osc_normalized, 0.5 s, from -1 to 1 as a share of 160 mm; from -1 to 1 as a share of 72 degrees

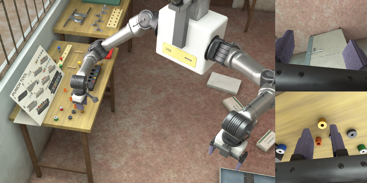R 492 -340 57, 0 0 -100, 94 33 0, 34. L 578 511 437, 0 0 -100, 0 100 0, 94. Base. Camera 1327 685 1428, -57 -44 -70, -62 78 2

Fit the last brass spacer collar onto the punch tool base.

[0.013, 0.007, -0.042, -0.004, -0.002, -0.006, 0.29, 0.000, 0.000, 0.000, 0.000, 0.000, 0.000, -1.00, 0.000, 0.000, 0.000]
